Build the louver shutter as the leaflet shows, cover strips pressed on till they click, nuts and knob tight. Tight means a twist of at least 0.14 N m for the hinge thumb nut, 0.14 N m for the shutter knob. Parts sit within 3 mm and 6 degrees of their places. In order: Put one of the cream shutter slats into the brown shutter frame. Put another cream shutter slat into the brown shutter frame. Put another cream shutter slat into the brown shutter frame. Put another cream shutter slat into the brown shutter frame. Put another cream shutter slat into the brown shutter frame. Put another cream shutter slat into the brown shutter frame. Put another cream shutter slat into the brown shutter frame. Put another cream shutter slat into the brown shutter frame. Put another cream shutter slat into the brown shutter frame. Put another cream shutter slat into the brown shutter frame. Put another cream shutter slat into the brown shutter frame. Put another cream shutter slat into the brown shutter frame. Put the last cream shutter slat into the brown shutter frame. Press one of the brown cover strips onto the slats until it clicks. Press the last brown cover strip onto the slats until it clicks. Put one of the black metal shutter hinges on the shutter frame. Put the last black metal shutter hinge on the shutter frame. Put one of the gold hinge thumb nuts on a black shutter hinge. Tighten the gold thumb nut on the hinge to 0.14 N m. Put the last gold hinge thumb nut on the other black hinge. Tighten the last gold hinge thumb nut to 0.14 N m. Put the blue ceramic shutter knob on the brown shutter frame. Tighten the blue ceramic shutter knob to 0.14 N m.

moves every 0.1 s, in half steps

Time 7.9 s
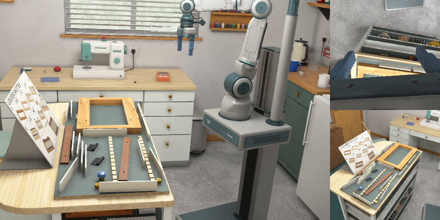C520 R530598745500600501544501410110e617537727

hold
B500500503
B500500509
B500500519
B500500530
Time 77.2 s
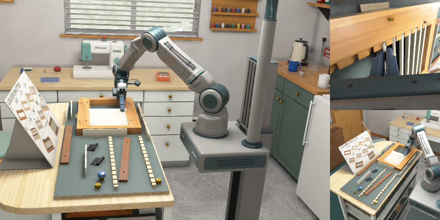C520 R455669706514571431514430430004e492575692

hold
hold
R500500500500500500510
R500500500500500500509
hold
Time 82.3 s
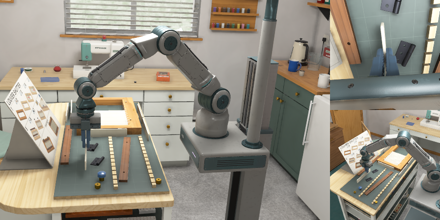C520 R435661587500600501598500518004e504563621

R506426561501520490500
R509454596501530484500
R511484617499536480500
R512500626498540479500e490488548
R510502627498540479500e487492546
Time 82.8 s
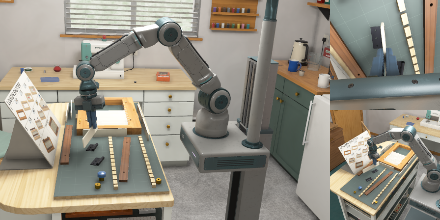C520 R437653614514599498598486489004e506557632

R512502626496540480500e486494550
R512502626494540480500e482498554
R512502626491542481500
R510502624491542481500
R509502623492540482500
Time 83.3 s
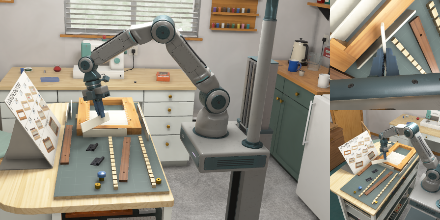C520 R441654646528595483584468457004e502556647

R509500623491540483500
R507500621488540483500
R507500621487542485500
R507500621485542486500
R506500620484542488500e476532573
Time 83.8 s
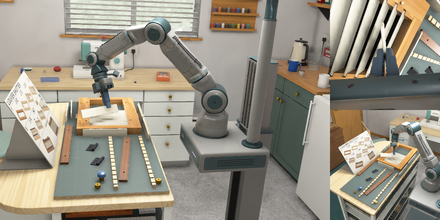C520 R443654674531588464561453436004e496561665

R504500622484540488500
R503502620483540489500
R503500620481542491500
R503500620480542492500
R501504619481542494500
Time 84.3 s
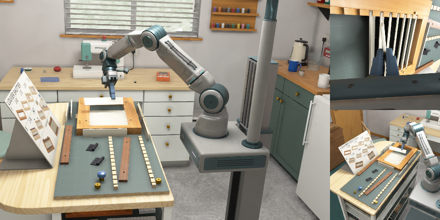C520 R444654709519577439528436428004e492572687

R502510609483540495500
R505526565487528496500
R506540517493516499500
R503532491
hold
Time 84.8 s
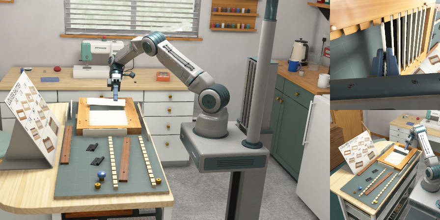C520 R445660719509571430513430430004e492581701

hold
hold
R503504494e496500493
R507508493e495498490
R507510490
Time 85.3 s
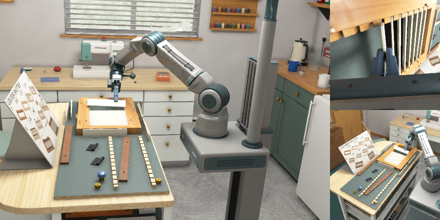C520 R446661718509571430514430430004e492581699

R504510490
R505510491
R508510491
R507510490499498499500
R504512487500496497500
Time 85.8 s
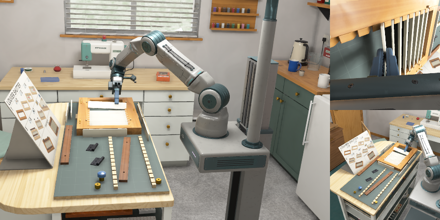C520 R447664716509571430514430430004e491580698

R505520480500496494500
R505524477500496494500
R505522477501496496500
R505516483
R503508491501498499500
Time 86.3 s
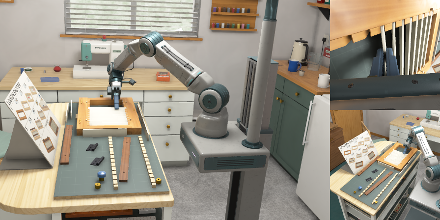C520 R448669711513572431514430430004e489581696

hold
hold
hold
R500498500500500500510
R500498500500500500509
